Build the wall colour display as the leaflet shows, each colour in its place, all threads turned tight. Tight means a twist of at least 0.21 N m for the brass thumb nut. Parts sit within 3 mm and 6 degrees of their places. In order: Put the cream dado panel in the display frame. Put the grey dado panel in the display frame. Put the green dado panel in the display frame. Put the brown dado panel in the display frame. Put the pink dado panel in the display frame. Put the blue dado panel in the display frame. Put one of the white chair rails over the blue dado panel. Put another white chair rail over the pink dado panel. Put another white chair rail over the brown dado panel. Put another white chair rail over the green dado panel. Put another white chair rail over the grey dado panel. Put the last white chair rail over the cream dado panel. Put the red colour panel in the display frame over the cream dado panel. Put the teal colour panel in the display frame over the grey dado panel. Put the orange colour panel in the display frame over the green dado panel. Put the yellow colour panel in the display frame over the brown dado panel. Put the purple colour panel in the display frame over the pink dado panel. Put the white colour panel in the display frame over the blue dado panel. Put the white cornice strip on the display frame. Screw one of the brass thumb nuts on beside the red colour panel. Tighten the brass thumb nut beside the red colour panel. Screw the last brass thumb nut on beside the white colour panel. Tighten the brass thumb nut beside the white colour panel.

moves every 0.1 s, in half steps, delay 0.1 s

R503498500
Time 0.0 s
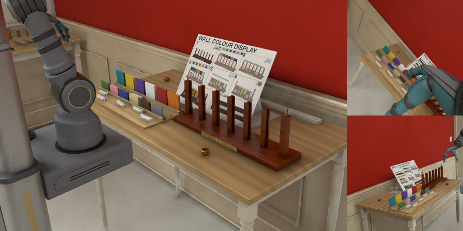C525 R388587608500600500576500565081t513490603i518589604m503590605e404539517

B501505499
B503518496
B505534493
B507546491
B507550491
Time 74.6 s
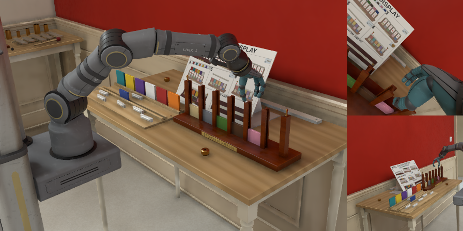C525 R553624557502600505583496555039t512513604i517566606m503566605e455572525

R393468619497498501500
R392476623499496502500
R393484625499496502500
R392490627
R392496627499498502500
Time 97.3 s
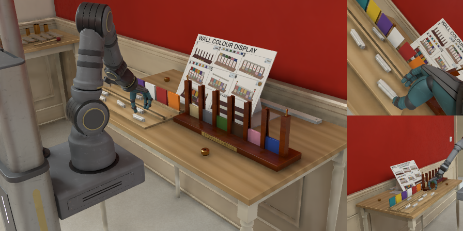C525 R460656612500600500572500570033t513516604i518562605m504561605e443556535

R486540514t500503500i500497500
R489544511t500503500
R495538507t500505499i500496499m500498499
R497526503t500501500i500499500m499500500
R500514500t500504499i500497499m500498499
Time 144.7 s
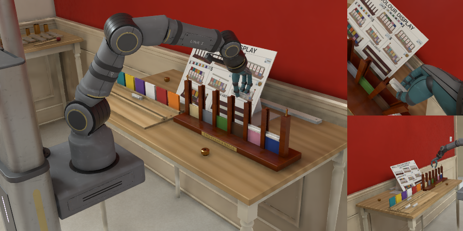C525 R547626565493600504573502569011t512527604i516550605m503551605e463561514

R499500502483506489500
R499502502487506490500
hold
hold
hold
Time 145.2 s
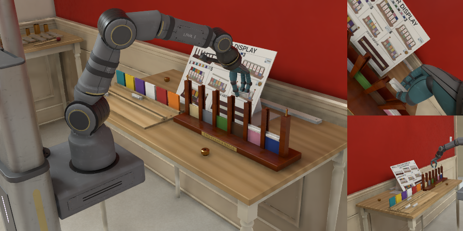C525 R547625565502600492576504565011t512527604i516550605m503551605e459559518

hold
R500502500
R500506500
R500512500
R500514500
R500514500
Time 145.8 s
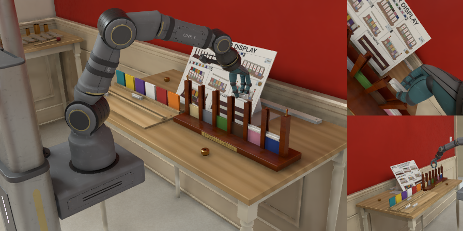C525 R547627565502600492576504565011t512527604i516550605m503551605e459559518

R499510502
R497506503
R499504504507500505500
R500504500513500510500
R503506499515500510500
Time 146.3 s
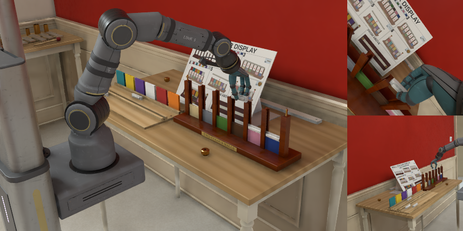C525 R547629565501600494576504565011t511527604i516550605m503551605e460559518

R503508497512500509500
hold
hold
hold
hold
R500508500
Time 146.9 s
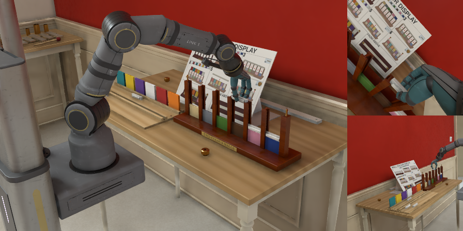C525 R547630565496600500576503565011t512527604i516550605m503551605e462560515

R500520500502500501500
R500540500
R500556500
R498572499
R498580499
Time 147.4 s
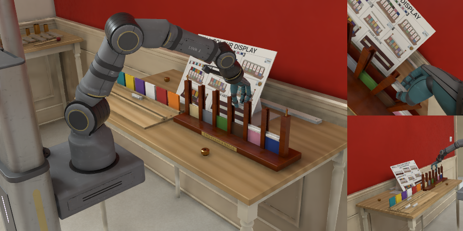C525 R547639565495600501576503565011t512527604i516550605m503551605e465562515

R498574499
R500558500
R500538500t503521492
R500524500
hold
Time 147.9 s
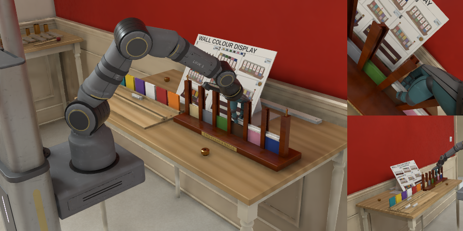C525 R547650565495600501576503565011t512527604i516551605m503551605e470565514

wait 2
R500502500t502517494i500489496m500495498
Rt500506498i501496499m500498499
Rt500499500i500501500m500501500
R500498500t500499500i500501500m500501500
R500488500t500498500i499502500m500502500
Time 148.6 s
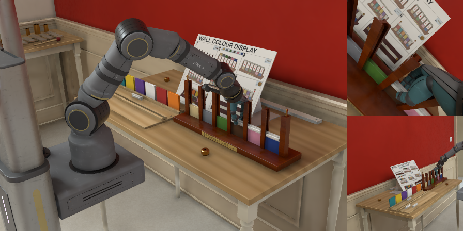C525 R547651565495600501576503565014t512525604i517552605m503552605e470565514

R500470500t500498500i500502500m500502500
R500440500t500495500i500505500m500506500
R500414500t501490500i501511500m500511500
R500402500t501487500i501514500m501514500
R497402503
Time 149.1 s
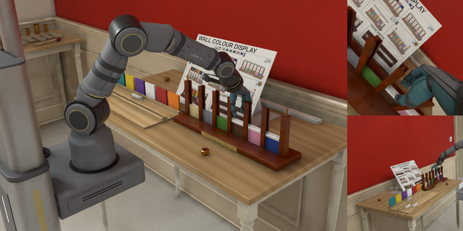C525 R547640565495600501576503565029t512518604i516560606m503560605e466563514

R489416517
R475432535i501502500
R451444564500500500500
R429450588
R410456609501500498500
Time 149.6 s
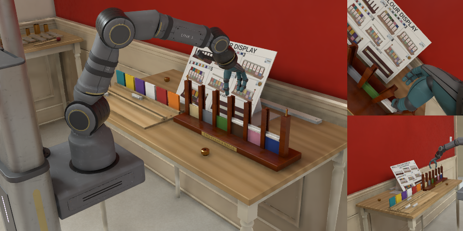C525 R541624572496600501576503565046t513510604i518568606m504568605e458558518

R400462617
R391472618
R387478617
R382488613499498497500
R378496609
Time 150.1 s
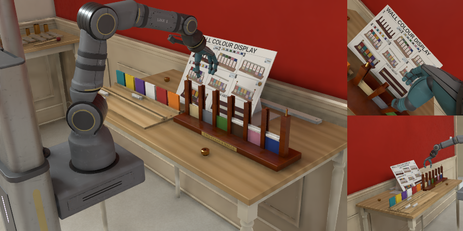C525 R518617597497600501576502565046t513510604i518568606m504569605e446555525

R373508605
R371518599
R369530592500500500500
R367540585
R368550579501500498500e525512536
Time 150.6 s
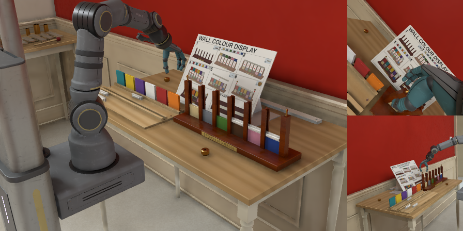C525 R490620619498600500576501565046t513510604i518568606m504569605e442554529

R369558575
R373568572
R374576569
R377586566501500498500
R384592560
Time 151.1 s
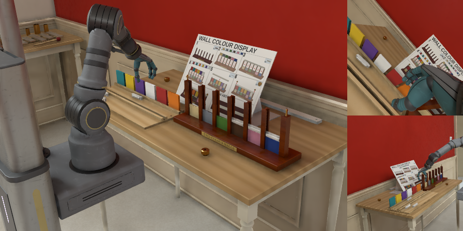C525 R462634635499600500576501565046t513510604i518568606m504569605e448558541

R403592550
R425586537
R454568523
R476550512
R492526503
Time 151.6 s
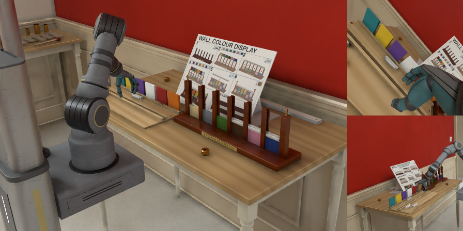C525 R444654645500600500576500565046t513510604i518568606m504569605e448569560

R498512499
hold
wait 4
R503498499
R503496499
hold
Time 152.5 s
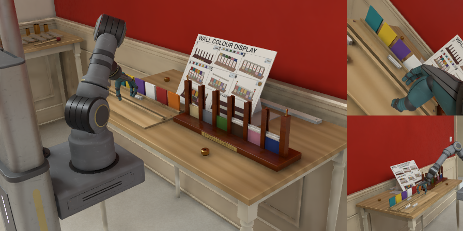C525 R443655645500600500576500565046t513510604i518568606m504569605e448570561

hold
hold
B500501500
B500508500
B501521500
B502536500
